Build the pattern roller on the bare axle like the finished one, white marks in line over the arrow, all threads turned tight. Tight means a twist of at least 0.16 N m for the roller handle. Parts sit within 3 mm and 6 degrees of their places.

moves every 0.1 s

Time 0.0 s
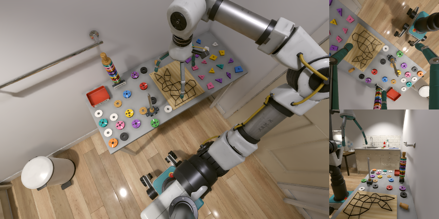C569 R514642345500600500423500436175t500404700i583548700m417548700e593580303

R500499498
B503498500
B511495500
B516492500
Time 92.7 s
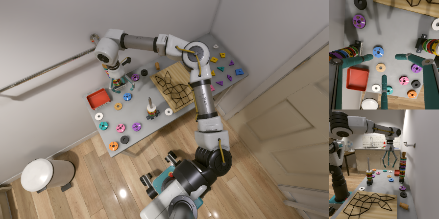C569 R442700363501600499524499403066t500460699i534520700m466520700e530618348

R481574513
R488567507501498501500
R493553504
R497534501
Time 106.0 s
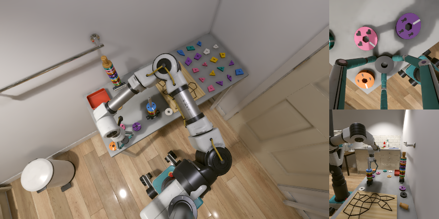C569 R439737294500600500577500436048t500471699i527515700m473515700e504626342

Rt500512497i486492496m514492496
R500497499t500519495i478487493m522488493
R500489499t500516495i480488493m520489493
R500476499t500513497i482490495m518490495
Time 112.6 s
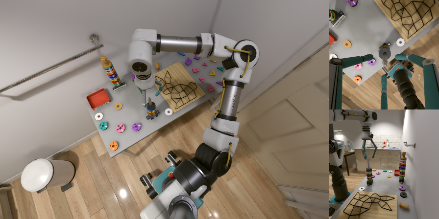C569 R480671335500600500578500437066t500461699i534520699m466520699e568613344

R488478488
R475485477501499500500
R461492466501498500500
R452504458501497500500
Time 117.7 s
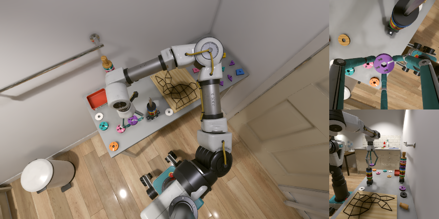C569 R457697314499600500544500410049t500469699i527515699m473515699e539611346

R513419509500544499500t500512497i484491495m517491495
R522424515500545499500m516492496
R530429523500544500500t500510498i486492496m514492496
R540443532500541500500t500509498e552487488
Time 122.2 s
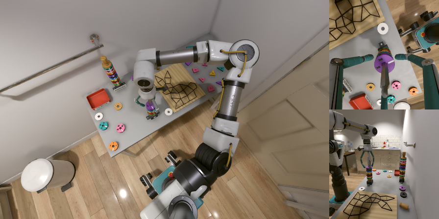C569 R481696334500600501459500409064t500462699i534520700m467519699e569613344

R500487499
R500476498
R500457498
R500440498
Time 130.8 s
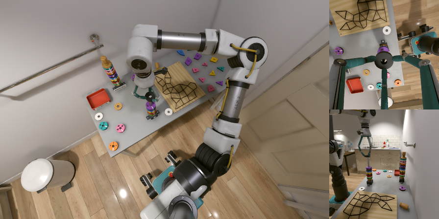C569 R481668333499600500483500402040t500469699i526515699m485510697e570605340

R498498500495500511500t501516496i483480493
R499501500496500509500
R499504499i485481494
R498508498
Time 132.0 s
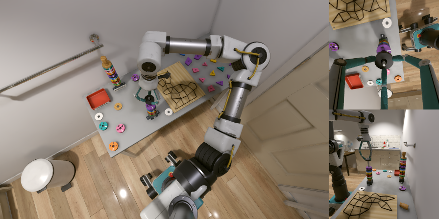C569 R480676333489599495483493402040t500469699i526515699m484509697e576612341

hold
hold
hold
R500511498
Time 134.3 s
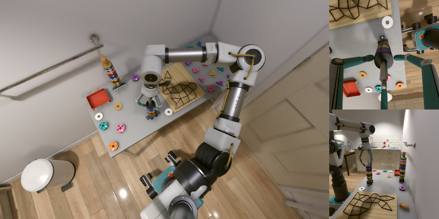C569 R480691333489599495483493402057t500462699i532519699m475515698e577618344

Rt500496500m488507502
Rm494503501
R500498499t500501501
R500497499m498501500
R500491499m499501500e502495497
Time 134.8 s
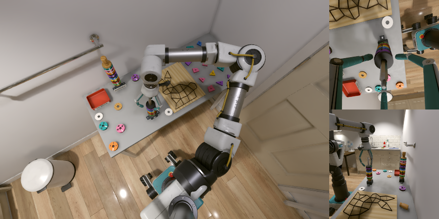C569 R480691333489599495483493402066t500460700i534520699m466519699e577618344

R499482499e502494497
R499466498501499500500e500489495
R498450498502496499500e497484494
R497447496502495499500e494481493
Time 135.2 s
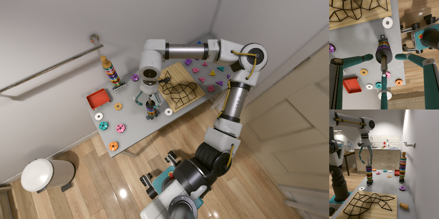C569 R480682333489599496484494401067t500460700i534520699m466520699e576614342

R493457493501495499500
R486475486501495499500
R475488476501494499500
R462500466501493498500
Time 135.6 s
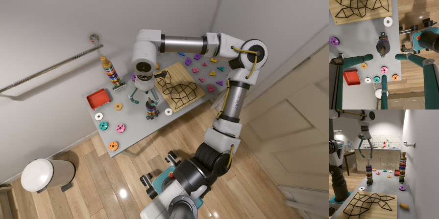C569 R476671330490599496490496401067t500460700i534520699m466520699e570608341

R451512456502491498500e444480501
R445523451502489498500e435482500
R444531449502487498500
R445536450501486498500
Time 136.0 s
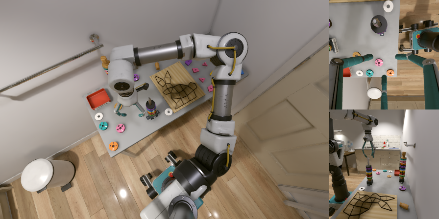C569 R459678316494600498502498400067t500460700i534520699m466520699e549601341

R447540452501486498500
R449544453501486498500
R450547454502487498500e425510488
R453551456501488498500e426516485
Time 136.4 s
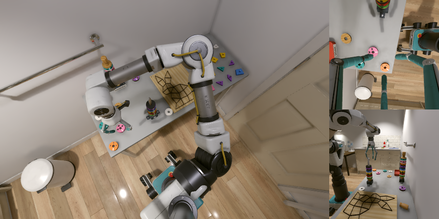C569 R442692300497600498518499402067t500460700i534520699m466520699e523602338

R455554458501488498500
R459558462501489499500
R464562466501491499500
R472558474501493500500
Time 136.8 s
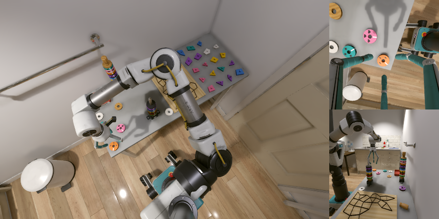C569 R429711288501600500531500405067t500460700i534520699m466520699e500610332

R483548483
R492532491
R497516496
hold
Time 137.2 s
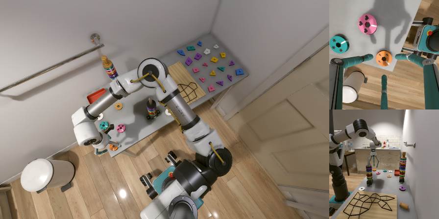C569 R424724284501600500534500406067t500460700i534520699m466520699e492617330

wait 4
R500500499
hold
hold
R500510499
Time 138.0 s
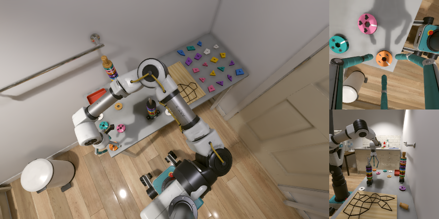C569 R424725284500600500534500406067t500460700i534520699m466520699e491617330

R500520499
R500527499
R500525499
R500519498
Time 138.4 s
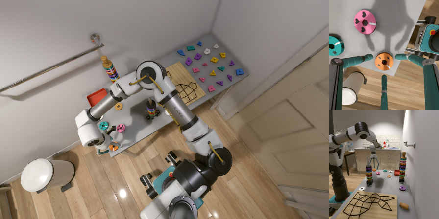C569 R424732284500600500534500406067t500460700i534520699m466520699e489621331

R500513498
R500507498
hold
R500500499
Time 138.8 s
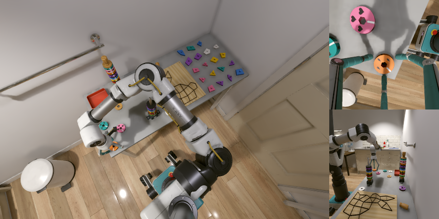C569 R424736284500600500534500406067t500460700i534520699m466520699e488623331

hold
hold
Rt500505499i496498500m504498500
hold
Rt500505500i496498500m504498500
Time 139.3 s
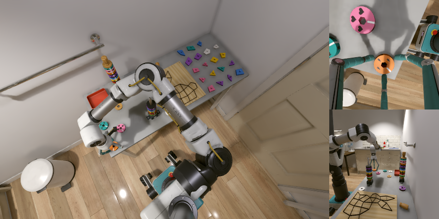C569 R424736284500600500534500406059t500465699i531518699m469518699e488623331

Rt500504500i496498500m504497500
Rt500504500i496498500m504497500
Ri496498500
Rt500509498i489493497m511493497
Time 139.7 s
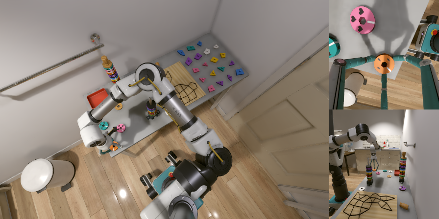C569 R424736284500600500534500406052t500468699i528516699m472516699e488623331

Rt500516496i480488494m520488494
R500494499t500519495i477487493m523487493
R500484499t500516496i480488494m521488494e506491501
R502467500500499500500t500514497i481489495m519488495e511482501
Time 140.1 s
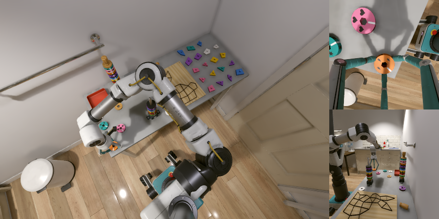C569 R424734284500600500534500406048t500470698i527516699m474516699e489622331

R505448502500497500500t500513497i482489495m518489495e519473503
R509433507500494500500i483490495m517489495e528468505
R514426512500492500500t500512498i484491496m516490496
R521426517500490500500
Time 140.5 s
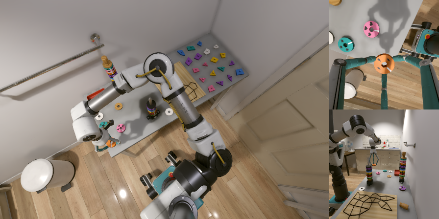C569 R428712287500600500540500408049t500470699i527516699m473516699e497612332

R527428522500489500500t500511498m515490496
R532431527500489499500i485491496m515491496
R537436531500488499500t500510498i487492497m514492497
R541442535500487499500i487493497m513492497
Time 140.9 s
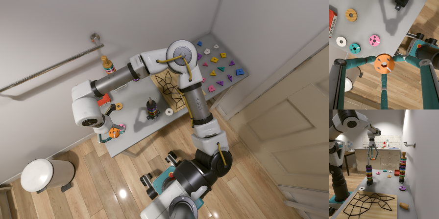C569 R438689296500600500552500415049t500470699i527516699m473516699e514603336

R545447538500487499500t500509498e561492515
R548452540500487499500i488493497m512492497e563495513
R550457543500487499500
R553464545500487499500t500508498
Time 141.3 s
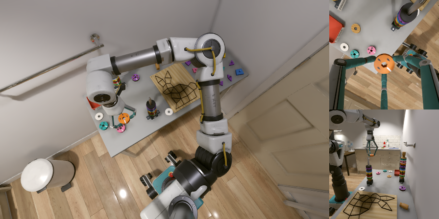C569 R454674310500600499564500423049t500470699i527516699m473516699e535601341

R555469547501488499500
R556476548501489500500e565515507
R557483548501490500500t500510498i487493497m513492496
R552491543500492499500i486492497m514492496
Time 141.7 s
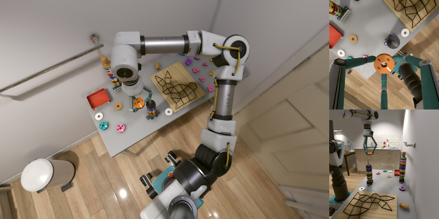C569 R472667327499600499574500432049t500470699i527516699m473515699e557606344

R541498534500494499500
R526501521m514491496
R512501510
hold
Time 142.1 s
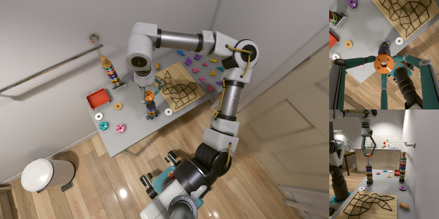C569 R481667334500600499576500435049t500470699i527516699m473515699e567612344

R500499499501500499500i487493496m513492496
hold
hold
hold
Ri486492496m514492496
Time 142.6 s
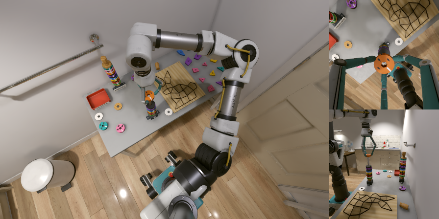C569 R481667334500600500576499435049t500470699i527516699m473515699e567612344

R499501498t500511498m515491496
R499506497501502501500
R499511497
R500514497
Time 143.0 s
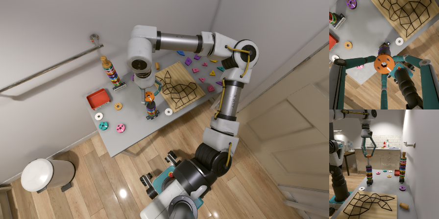C569 R481670334500600500575501434049t500470699i527516699m473515699e568612344

R500515498500501500500
R500515498e504507502
R500518499e504507502
R500522499t500510498i487493497m514492496e504510503
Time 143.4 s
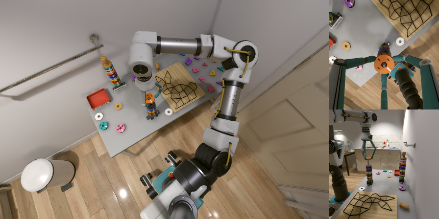C569 R481676334500600500575500434049t500470699i527516699m473515699e568614345

R500528499e504512504
R500532499e504512504
R499530498e502512504
R500524498
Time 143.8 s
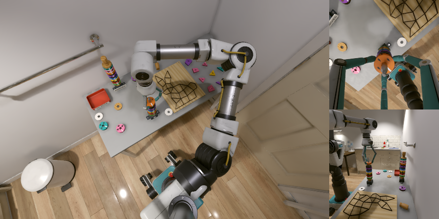C569 R481686334500600500575500434049t500470699i527516699m473516699e569617346

R500516498
R500508499
hold
hold
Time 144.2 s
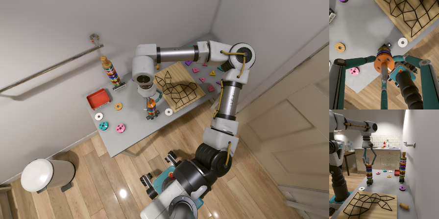C569 R481689334500600500575500434049t500470699i527516699m473516699e569619347

hold
Rt500507499i490494498m510494498
Rt500502499i497498499m503498499
Rt500499500i501500500m499500500
Rt500499500i501501500m499501500
Rt500498500i501501500m499501500
Rt500498500i502501500m498501500
Rt500495500i504502500m496502500
Ri504502500
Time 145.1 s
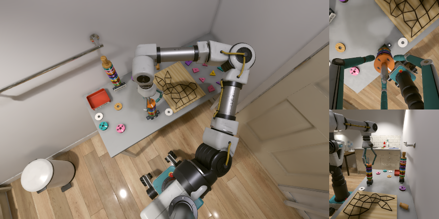C569 R481689334500600500575500434059t500464699i531518699m469518699e569619347

hold
Rt500498500
Rt500499501
R500497498
R500495498i501500500m499501500
R500486498
